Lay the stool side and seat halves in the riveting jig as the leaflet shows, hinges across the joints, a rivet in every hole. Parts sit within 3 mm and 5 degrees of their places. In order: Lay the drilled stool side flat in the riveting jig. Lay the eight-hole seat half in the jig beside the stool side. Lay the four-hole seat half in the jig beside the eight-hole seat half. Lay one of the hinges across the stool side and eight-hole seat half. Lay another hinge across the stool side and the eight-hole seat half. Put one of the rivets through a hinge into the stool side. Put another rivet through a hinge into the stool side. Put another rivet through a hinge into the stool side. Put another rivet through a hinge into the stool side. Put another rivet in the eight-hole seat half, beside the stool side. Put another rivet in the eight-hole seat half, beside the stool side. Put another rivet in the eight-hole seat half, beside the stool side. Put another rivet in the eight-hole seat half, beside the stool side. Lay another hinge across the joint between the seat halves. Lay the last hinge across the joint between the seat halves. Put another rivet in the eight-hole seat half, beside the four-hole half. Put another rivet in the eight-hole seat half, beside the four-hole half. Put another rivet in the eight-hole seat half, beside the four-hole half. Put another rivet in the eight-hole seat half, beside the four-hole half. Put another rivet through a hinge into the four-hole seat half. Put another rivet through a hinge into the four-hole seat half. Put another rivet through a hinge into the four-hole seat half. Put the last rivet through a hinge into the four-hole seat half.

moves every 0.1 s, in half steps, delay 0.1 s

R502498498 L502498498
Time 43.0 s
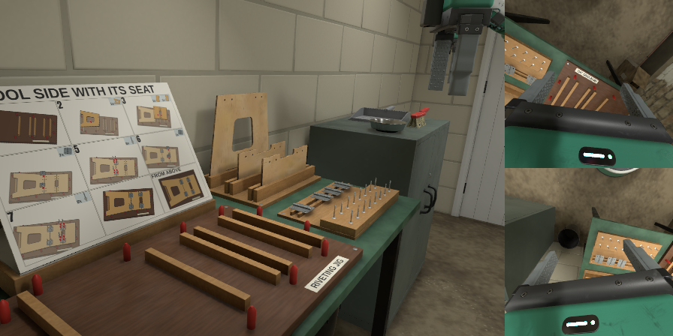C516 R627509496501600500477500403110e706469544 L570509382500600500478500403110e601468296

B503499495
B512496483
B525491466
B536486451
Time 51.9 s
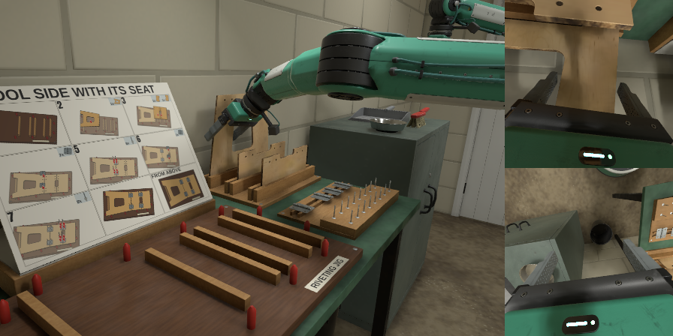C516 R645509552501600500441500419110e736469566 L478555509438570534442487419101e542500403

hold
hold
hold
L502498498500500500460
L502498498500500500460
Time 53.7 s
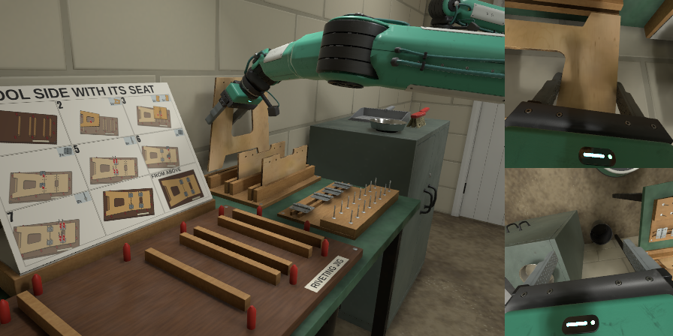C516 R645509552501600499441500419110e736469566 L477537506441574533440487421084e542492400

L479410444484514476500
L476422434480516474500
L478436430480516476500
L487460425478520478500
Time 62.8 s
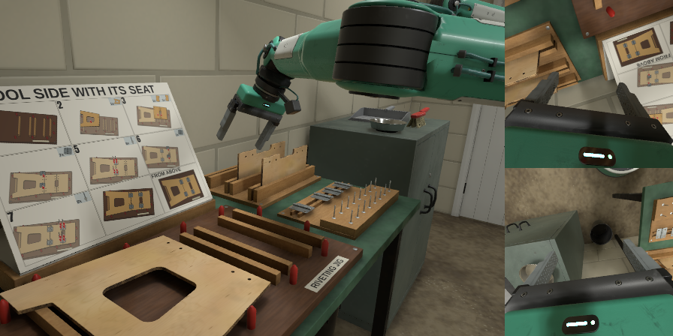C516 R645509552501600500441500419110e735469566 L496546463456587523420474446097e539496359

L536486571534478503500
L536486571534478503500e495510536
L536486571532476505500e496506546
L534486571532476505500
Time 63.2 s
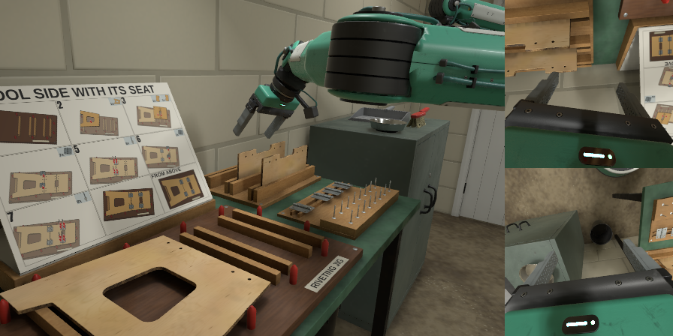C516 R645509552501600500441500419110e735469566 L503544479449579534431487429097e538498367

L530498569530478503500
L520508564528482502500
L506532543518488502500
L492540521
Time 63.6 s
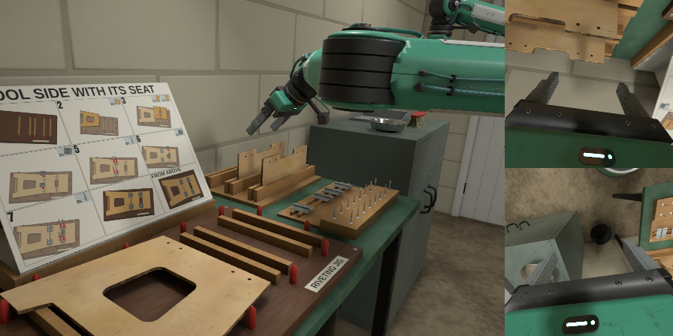C516 R645509552501600500442500419110e735469566 L507546492443571541442500419097e537504376

L492530505
L496510500
hold
hold
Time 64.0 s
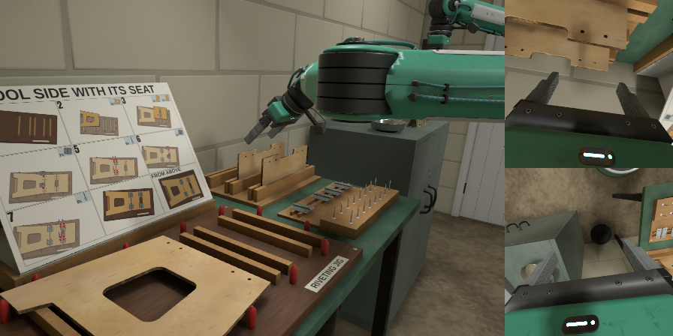C516 R645509552501600500441500419110e735469566 L506550493443571541442500419097e537506377

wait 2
L500498496
hold
L500498496
hold
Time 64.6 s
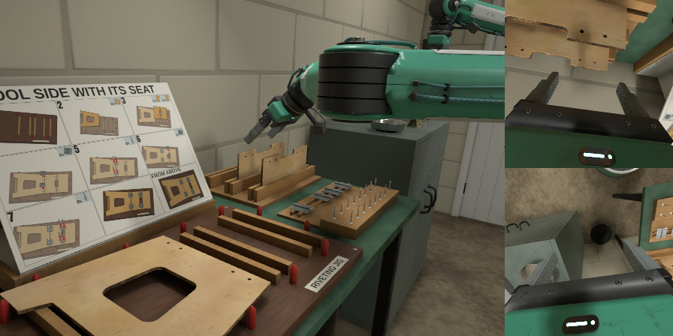C516 R645509552501600500441500419110e735469566 L506550493443571541442500419097e537506377

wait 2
L487514509
L474530518
L470538521
L474532518502500502500
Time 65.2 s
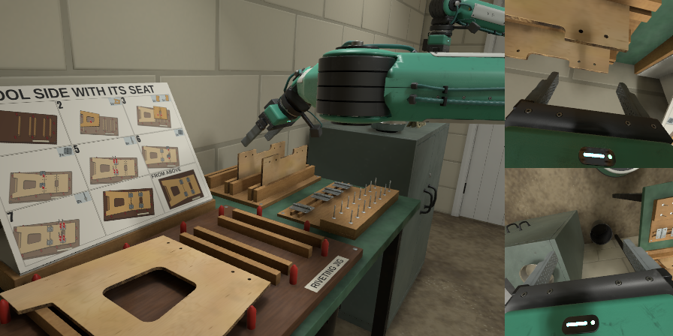C516 R645509552501600500441500419110e735469566 L502555495443571541442500419097e538509380

L476528516
L481524512
L487514507
hold
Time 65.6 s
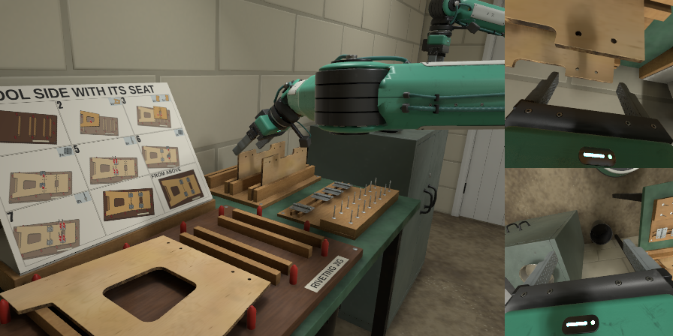C516 R645509552501600500441500419110e735469566 L497561499442571541442500419097e538512384

hold
hold
hold
L502498498500500500460
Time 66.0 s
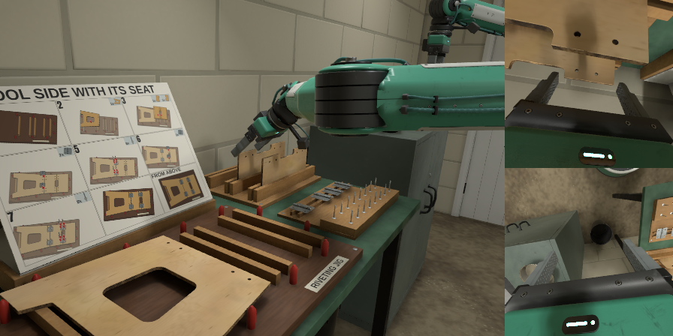C516 R645509552501600500441500419110e735469566 L497561499442570541442500419097e538512384

L502498498500500500460
L500498498500500500460
L500498498500500500460
L500498498500500500490
L502498498500500500490
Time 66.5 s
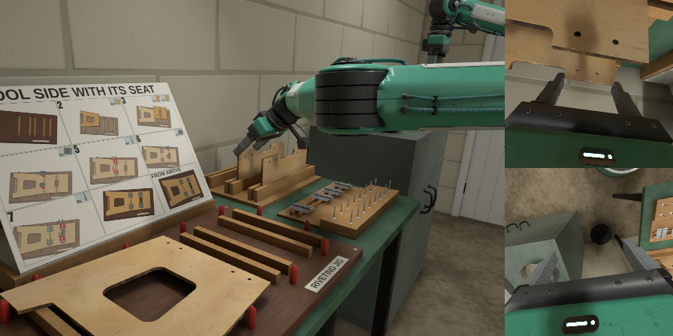C516 R645509552501600500441500419110e735469566 L497561499442571541442500419079e538512384

L502498496500500500490
hold
L500498498
L500498498
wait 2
L500460498e500480504
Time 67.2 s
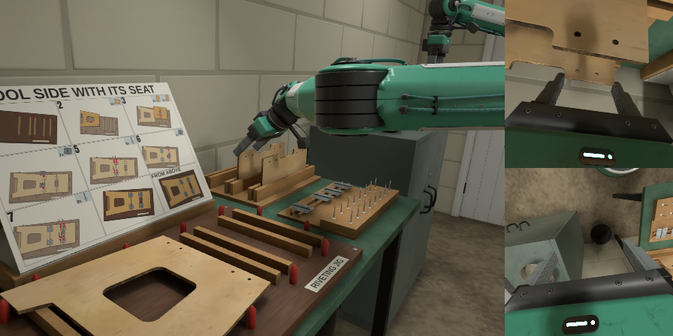C516 R645509552501600500441500419110e735469566 L497561499442571541442500419079e538512384

L498424496e498458500
L491402491497506494500
L481412482489514487500
L468416475485518483500
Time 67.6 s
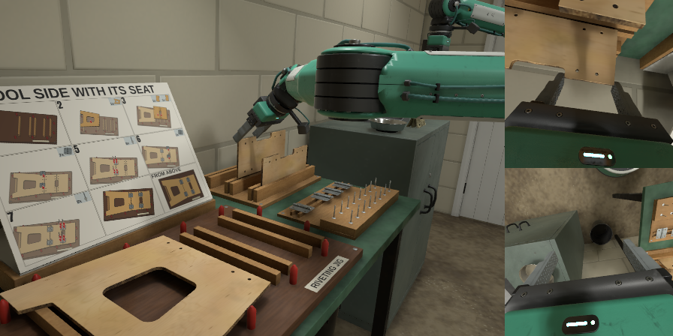C516 R645510552501600499441500419110e735470566 L496547498446573541439499421079e538503383

L461434468482522480500
L463450467480524478500
L469458465478526478500
L477470460478526482500
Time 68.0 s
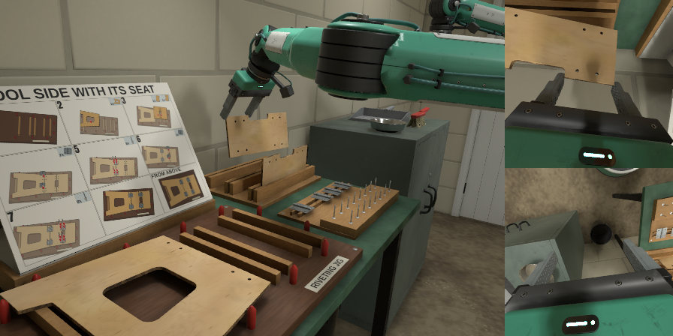C516 R645509552501600500441500419110e735470566 L488534492464586537427499432079e538496384

L484480454477528484500
L488492451475528484500
L492498449475526484500
L497506447475526486500e504488520
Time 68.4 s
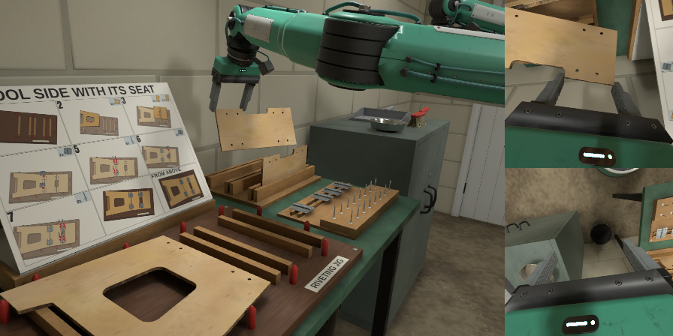C516 R645509552501600500441500419110e735470566 L484531483482595527414498449079e539494388

L499512446475528488500
L503516444475528490500
L505522444473528490500
L507526444473528492500
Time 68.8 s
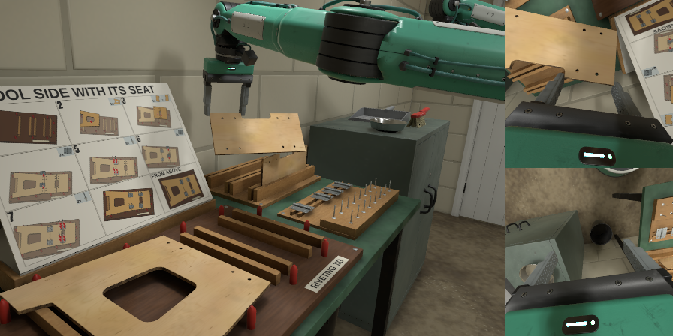C516 R645509552501600500441500419110e735469566 L484534472494599511405498467079e539493389

L509530445472528494500
L511534443470528497500
L513536443470528497500
L513538443472528498500
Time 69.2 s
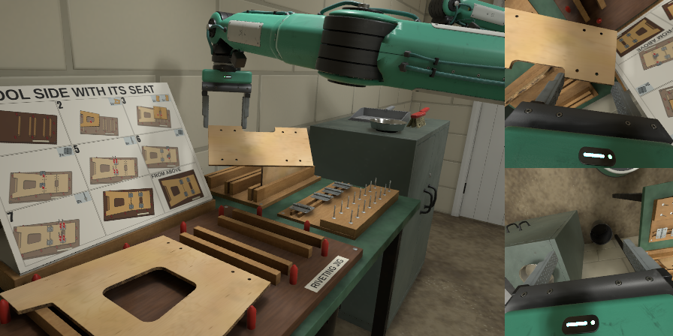C516 R645509552501600500441500419110e735469566 L486541461498600491401497489079e539495388

L511538443472526498500
L513538443472526500500e497506490
L513540443472528500500e500504482
L515542443472528502500
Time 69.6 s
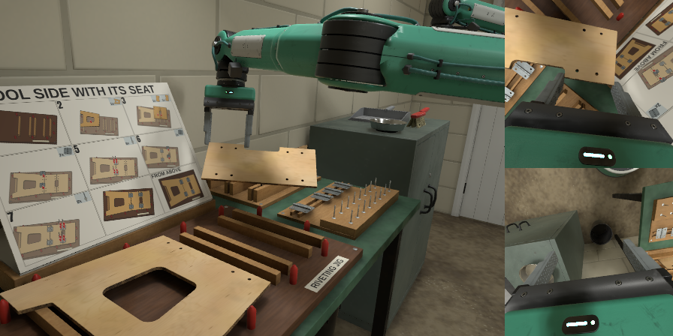C516 R645509552501600500441500419110e735469566 L488550449495596472400498509079e538496383

L515544443471528505500
L517548441473528508500
L517548441473530510500
L517548443475528510500
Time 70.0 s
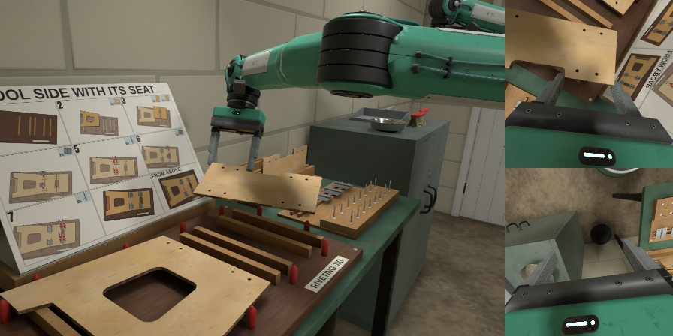C516 R645509552501600500441500419110e735469566 L491560437483588456405497531079e538498376

L517548445475528510500
L517548447475528508500
L516542451475526508500e499508486
L514534459479520506500e501502488
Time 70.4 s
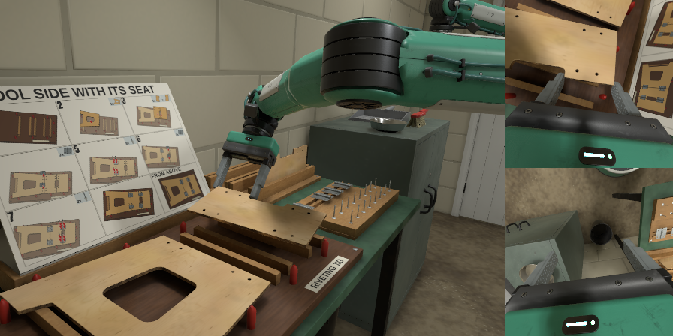C516 R645509552501600500441500419110e735469566 L494570426467577446414498550079e537501369

L511524469485514507500
L506514482492508503500
hold
hold
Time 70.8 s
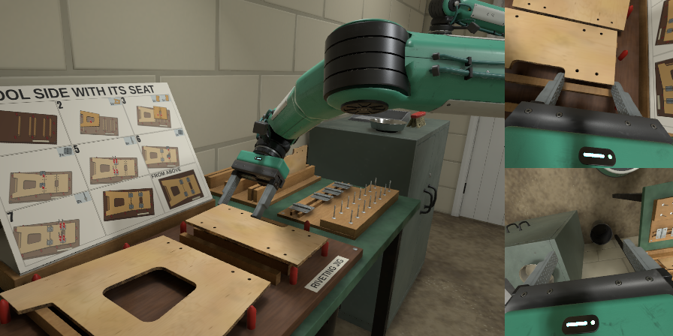C516 R645509552501600500441500419110e735470566 L496575421459571443419500558079e538501368

hold
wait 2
L487500493498500500500
L469502489
L461504487498500502500
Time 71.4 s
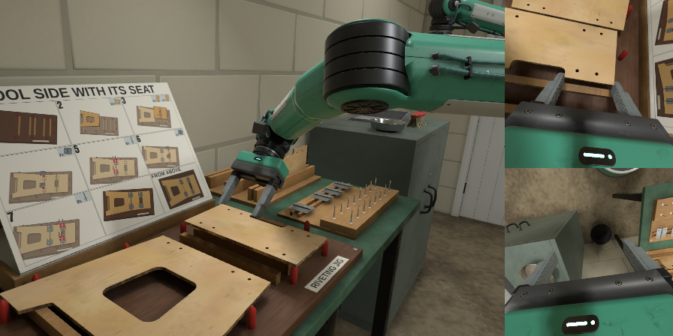C516 R645509552501600500441500419110e735470566 L494575420459571442419500558079e538501368

L463504489498500502500
L475508492
L486510495
L496516496
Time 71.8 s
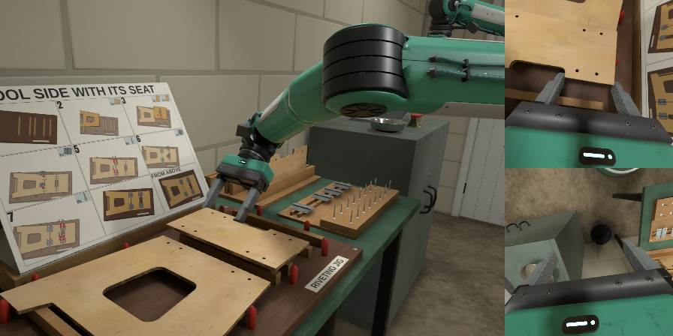C516 R645509552501600500441500419110e735470566 L487577419459570442419500558079e537503369

L500516498
L502516498
L502512498
L502508498
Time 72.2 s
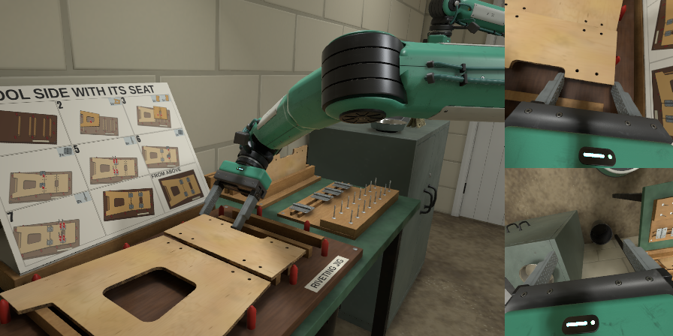C516 R645509552501600500441500419110e735470566 L486581418458570442419500558079e537505369

L502504500
hold
L502500498
hold
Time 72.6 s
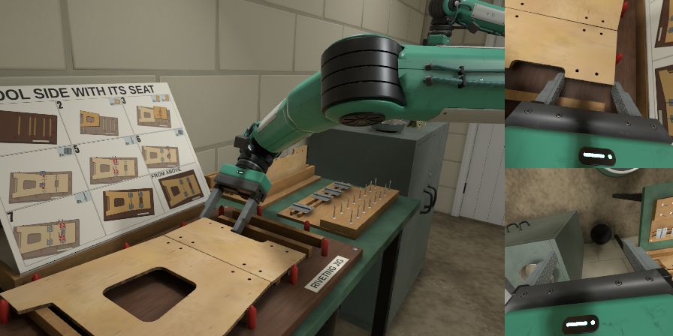C516 R645509552501600500441500419110e735470566 L486582418458570442419500558079e537505370

hold
L502500498500498500513
hold
hold
L500496498
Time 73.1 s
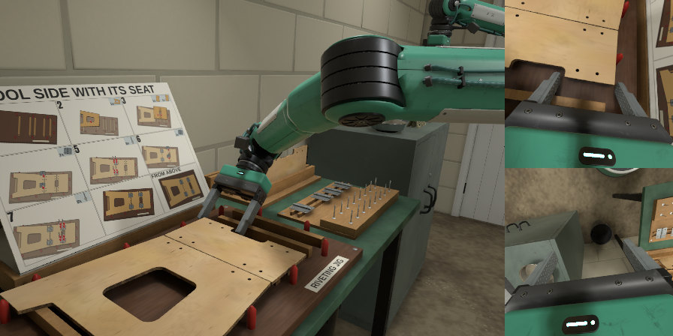C516 R645509552501600500441500419110e735470566 L487582418459570441418500558092e537505370

hold
hold
hold
L507466507
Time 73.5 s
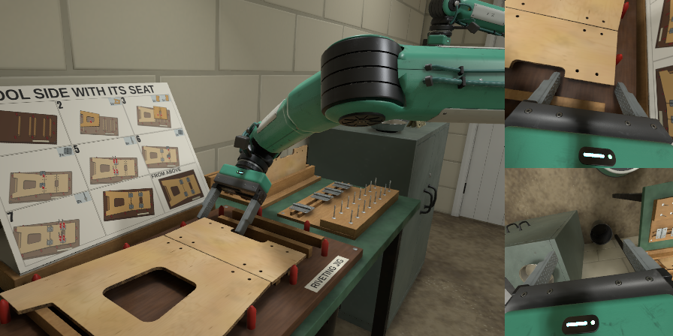C516 R645509552501600500441500419110e735470566 L486582418459570441418500558092e537505370

L517432518502500500504e499468506
L529424537512492501500e502464504
L540438550524484504500e501474508
L545458556530478505500
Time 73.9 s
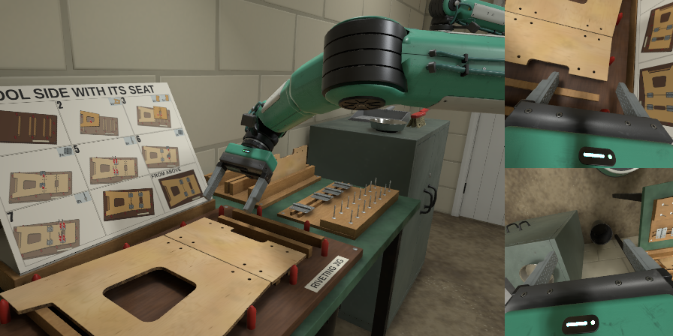C516 R645510552501600500441500419110e735470566 L492569425461574445415494553096e538499370

L543468556532478505500
L543476556530478505500
L543476556532478505500
L543476556532478505500
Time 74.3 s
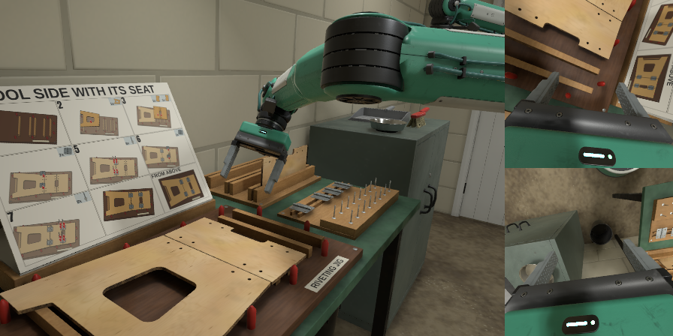C516 R645509552501600500442500419110e735470566 L501563438466584457409481536096e538499371

L541476554532478505500
L541476556532478505500e501494514
L541476556532478505500
L541474556532478505500
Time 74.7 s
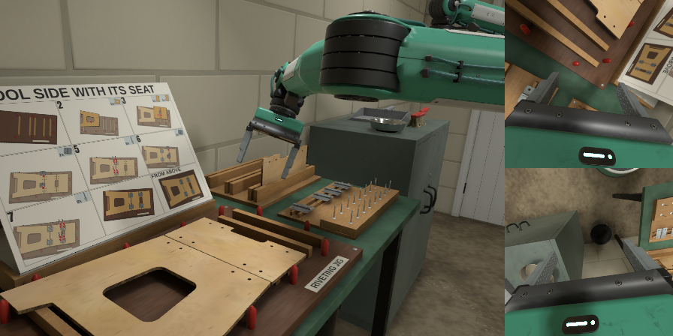C516 R645510552501600500441500419110e735470566 L509558450468591472405471515096e538498373

L541476556532478505500
L541478554532478505500
L541480556532478505500
L539480556532478505500
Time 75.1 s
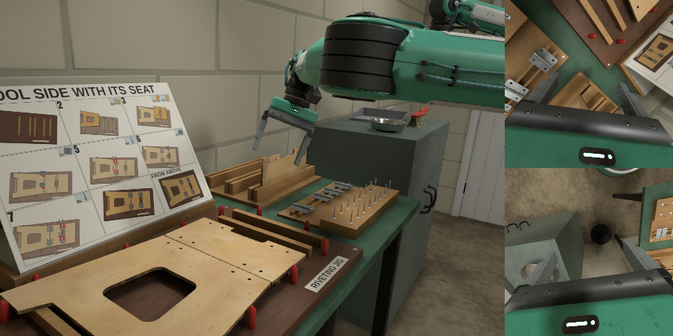C516 R645509552501600500441500419110e735470566 L518554462468594488406467492096e538499375

L541484556532478505500
L539484556532478505500e500500522
L539484556532478505500
L539484556532478505500
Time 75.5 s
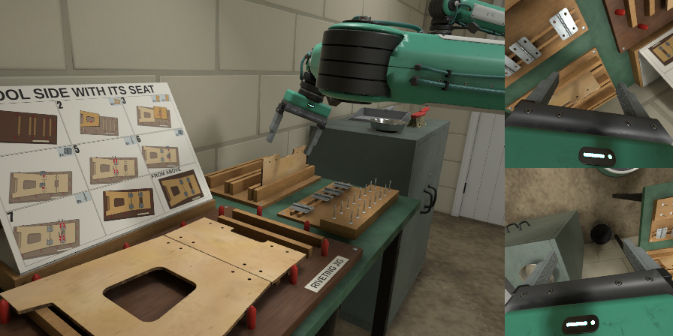C516 R645509552501600500441500419110e735469566 L526550474465594504410468469096e538499379

L539490556532478505500
L539488556532478507500
L539490554532478507500
L537488556534478505500
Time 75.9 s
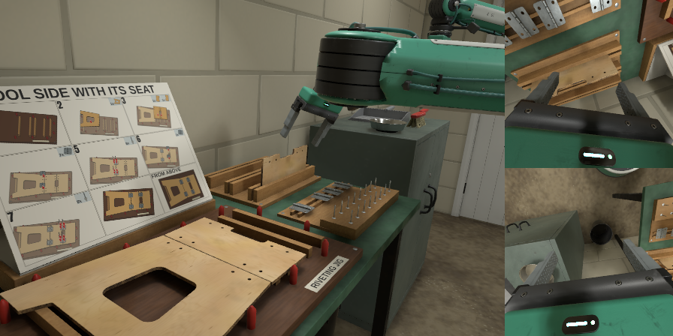C516 R645509552501600500441500419110e735469566 L534548486459589518419473448096e538502385

L537490556532480505500e503512532
L537490554532480505500e505512537
L539488554532478507500e506514543
L538488552532478507500e508516547
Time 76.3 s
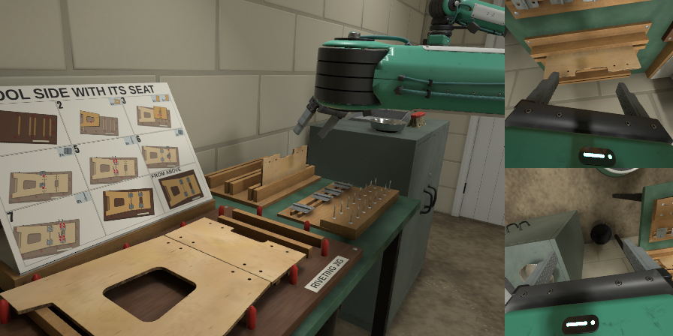C516 R645509552501600500441500419110e735469566 L542546498452582531429484431096e539504393

Re496498500 L535490553532478505500e510516547
L531502553530480505500
L522514548526482504500
L507530533518490504500
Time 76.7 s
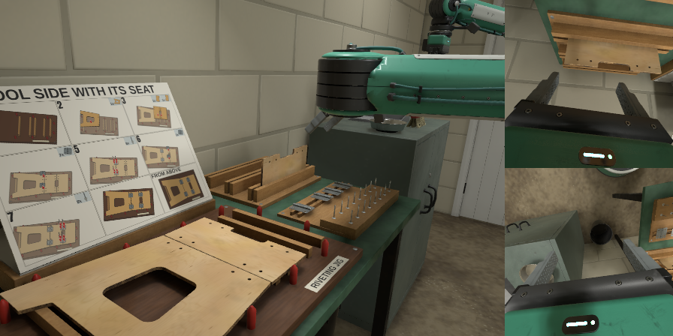C516 R645509552501600500441500419110e735469566 L548547510444573540441498420096e542509403

L492540517
L492528505
L496510500500500500500
hold
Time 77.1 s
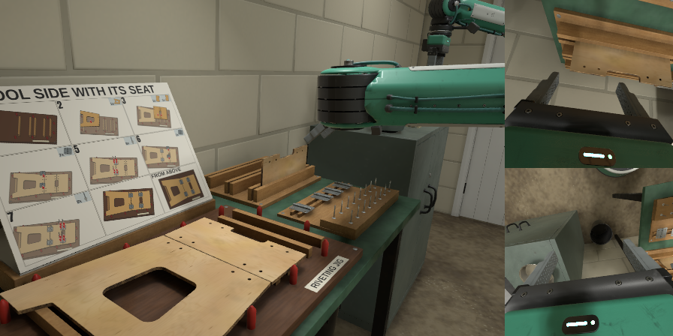C516 R645509552501600500442500419110e735469566 L547553512443571541442500419096e542513404

hold
L487512507
L475528516
L470536519502500502500e505516510
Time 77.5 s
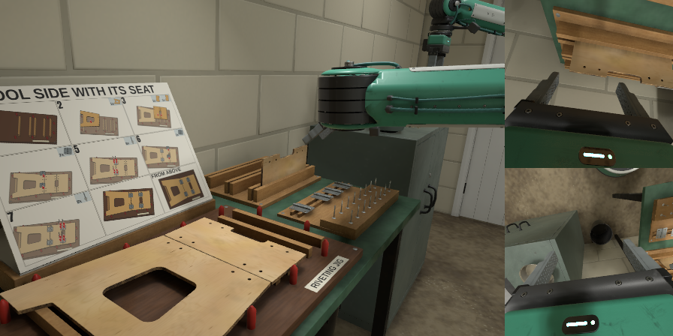C516 R645509552501600500441500419110e735469566 L544556514442571541442500419096e543515405

L474532518
L477526514
L481522512
L487514507
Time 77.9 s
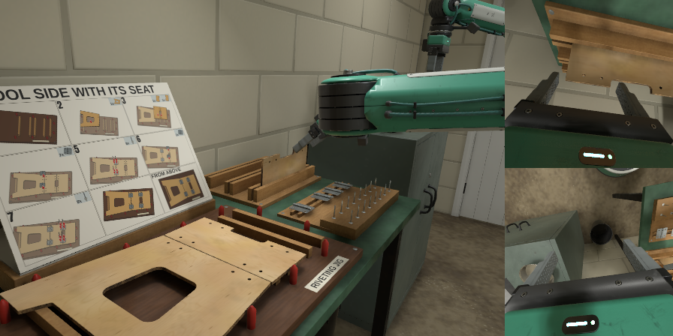C516 R645509552501600500441500419110e735469566 L539562518442570541442500419096e544517407

hold
hold
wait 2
L500498498500500500460
L500498498500500500460
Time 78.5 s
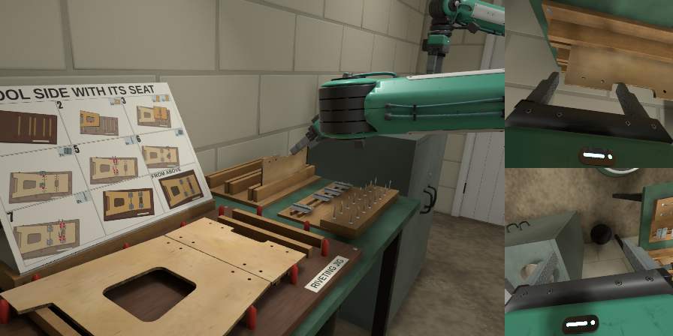C516 R645509552501600500441500419110e735469566 L539563519442570541442500419096e544518407

L500498496500500500460
L500498496500500500490
L500498496500500500490
L500498498500500500490
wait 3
